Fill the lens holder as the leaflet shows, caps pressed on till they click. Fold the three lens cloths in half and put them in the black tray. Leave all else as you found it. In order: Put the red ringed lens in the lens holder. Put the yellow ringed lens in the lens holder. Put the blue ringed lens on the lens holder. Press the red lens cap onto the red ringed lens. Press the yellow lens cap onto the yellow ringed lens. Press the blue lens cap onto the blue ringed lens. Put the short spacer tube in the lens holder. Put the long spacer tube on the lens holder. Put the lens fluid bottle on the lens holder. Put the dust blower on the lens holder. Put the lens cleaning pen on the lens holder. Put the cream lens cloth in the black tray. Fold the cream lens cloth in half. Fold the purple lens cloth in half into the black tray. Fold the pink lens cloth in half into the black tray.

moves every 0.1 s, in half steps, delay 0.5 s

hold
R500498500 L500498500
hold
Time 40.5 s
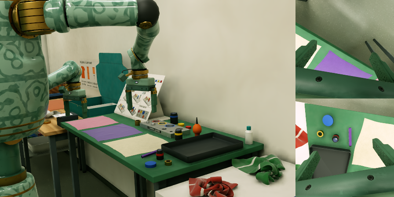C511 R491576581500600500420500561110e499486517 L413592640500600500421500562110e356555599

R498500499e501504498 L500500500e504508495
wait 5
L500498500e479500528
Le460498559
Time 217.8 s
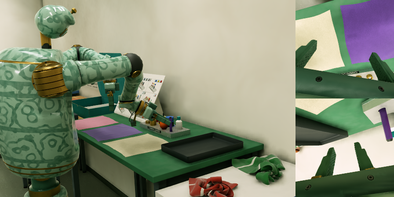C511 R521603629585552504495500600040e480530568 L454589660500600500498500600110e414521717

B497506478
B498502491
hold
hold
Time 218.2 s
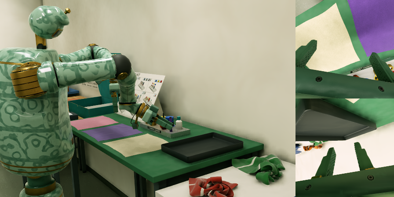C511 R522603609585552487515500599040e470530558 L462589652500600500517500599110e432521716

hold
hold
hold
R493496497502504505500 L504498502500506500500
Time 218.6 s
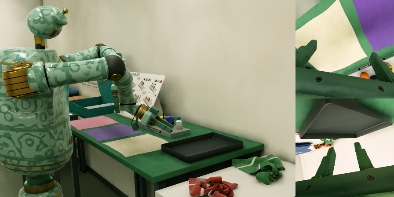C511 R521603603584552483520500598040e467530556 L464589649500600500523500597110e436521715

R487492495505508509500 L508498506500512500495
R480486491509514515500 L515496511500518500500
R473482491510518522503 L522496514500524500495
R469480491513520525500 L524496515500528500500
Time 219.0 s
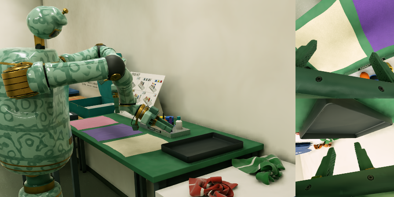C511 R521603603584552483520500598040e468530556 L464589650500600500522500597110e436521715

R465480490513522525500 L524496515501532498496
R465482490512522527500 L526496515501532498500
R466482492514522528500 L526496515502530501496
R466482494514522528500 L525496513502530501500
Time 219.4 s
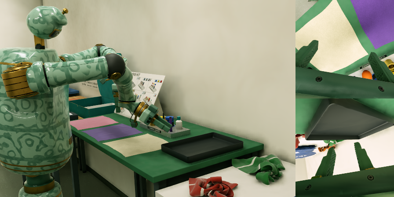C511 R518601602577560479528497596040e468527553 L467589651500600500533500594100e436522716

R466484494513522525500 L524496510501532498496
R467486497513522525500 L522496509501532498500
R467488497512522527503 L521496511500530500495
R466488499512522527500 L522496509500530500500
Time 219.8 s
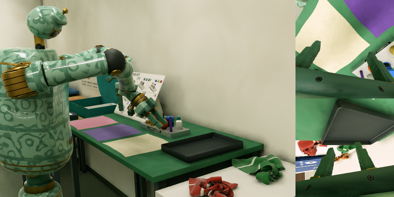C511 R510597600560576475544495590043e469524548 L473588655500600500554500584092e436523716

R467490501513522525500 L521496507500530500496
R469490502514526519500 L520496504500530500500
R470490500512532512500 L519498502501532498496
R470492500510534507500e504514486 L517498501503532499500
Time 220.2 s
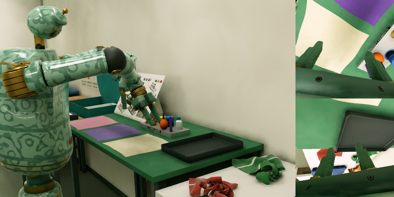C511 R503593599539589476559496581044e470523544 L478588657500600500573500569083e436525716

R471492503510534502500 L515498500503530499496
R471492503510534502500 L516498498500530500500
R470492505511534505503 L515498495500532500500
R469492506511534505500 L512498492500532500500
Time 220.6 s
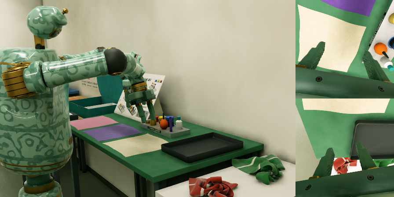C511 R496591600520596480574499568046e470524540 L483587658500600499587501550075e438526715

R472492505509536504500 L510498491500530500495
R472494505509536504500 L510500491501530498500
R471494507512534503500 L511498489501530498500
R470494509512534503500 L513498490500530500500
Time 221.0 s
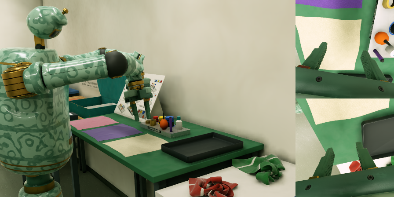C511 R490589600513598483589496546046e471527538 L487587658500600500596500527071e441527713

R472496510511536505500 L513500490500532500496
R475496513509534504500 L510500491500532500500
R475496513509534504500e501528498 L510498491500530500500
R474498515509534504500 L511498489500530500500
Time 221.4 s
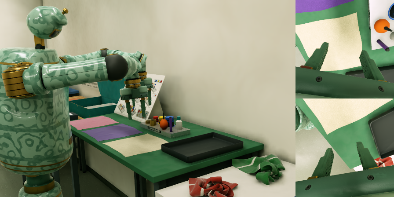C511 R483588602506599489598496520049e471530535 L490587656500600500600500504066e443528711

R476500516508536501500 L512500488501530498497
R480500517504536500500 L511500489501530498500
R481500520500536500500 L511498489500532500500
R480498522500536500500 L511498489500532500500
